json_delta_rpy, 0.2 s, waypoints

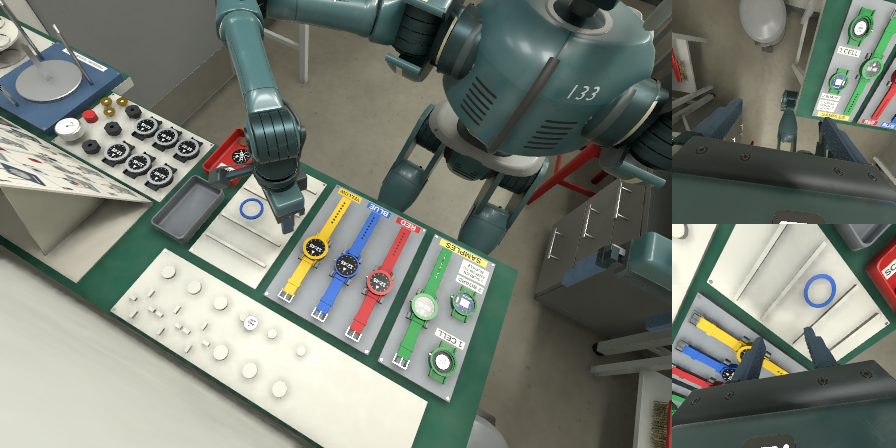R 432 -273 57, 0 -1 -100, -55 -84 1, 55. L 343 232 179, 0 0 -100, 0 -100 0, 110. Base. Camera 676 -68 622, -44 -17 -88, -51 85 9

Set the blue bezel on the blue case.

{"right": {"position": {"x": -0.9, "y": -47.1, "z": -5.0}, "rotation": {"roll": -0.3, "pitch": 0.1, "yaw": 0.0}}, "left": {"position": {"x": 0.0, "y": 0.1, "z": 0.0}}}
